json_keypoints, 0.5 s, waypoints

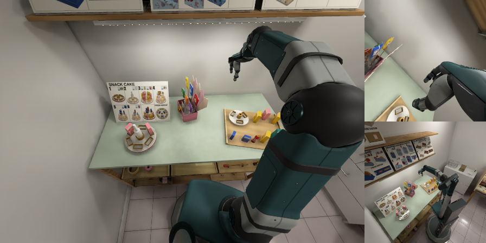R 657 130 400, 6 -12 -99, 93 37 1, 34, tips 15 13 125, 15 81 126, 7 44 74. Base. Head 19 54. Camera 10 197 774, 56 19 -80, 33 -95 0
{"arm": {"points": [650.5, 144.8, 518.7, 632.1, 119.8, 399.7, 682.6, 139.9, 400.1], "thumb": [15.3, 12.7, 124.6], "index": [15.1, 80.6, 125.6], "middle": [6.6, 43.6, 73.7]}, "base": [0.0, 0.0, 0.000], "head": [0.331, 0.934]}

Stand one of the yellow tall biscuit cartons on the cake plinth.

{"arm": {"points": [629.7, -44.2, 485.3, 603.4, -59.7, 366.1, 658.0, -57.6, 366.3], "thumb": [15.3, 12.0, 124.5], "index": [15.1, 81.5, 125.5], "middle": [6.6, 43.6, 73.8]}}
